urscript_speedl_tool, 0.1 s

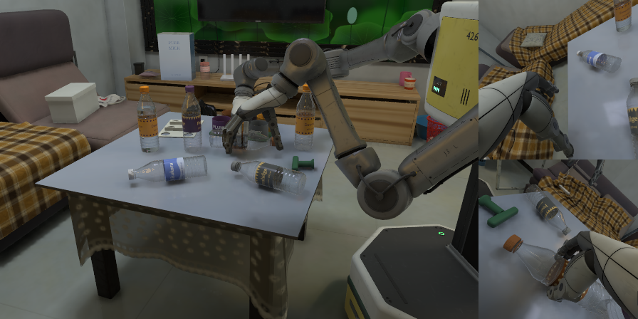R 19 469 1240, 0 100 0, -20 0 -98, 56, tips 13 15 134, 25 86 135, 7 87 135, -11 88 131. L 36 338 855, 0 100 0, 100 0 7, 104, tips 9 10 133, 25 -112 135, 6 -113 135, -11 -113 131. Base. Camera 1022, 0 40 92, 100 0 0

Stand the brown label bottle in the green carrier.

speedl(in_tool([0.005, 0.007, -0.235, -0.36, 0.16, 0.35]), a=5) # right
rq_move(155) # right
set_thumb([0.000, 0.000, 0.000]) # right
set_index([0.000, 0.000, 0.000]) # right
set_middle([0.000, 0.000, 0.000]) # right
set_ring([0.000, 0.000, 0.000]) # right
speedl(in_tool([0.000, 0.000, 0.000, 0.00, 0.00, 0.00]), a=5) # left
rq_move(0) # left
set_thumb([0.000, 0.000, 0.000]) # left
set_index([0.000, 0.000, 0.000]) # left
set_middle([0.000, 0.000, 0.000]) # left
set_ring([0.000, 0.000, 0.000]) # left
set_base([0.000, 0.000, 0.00])
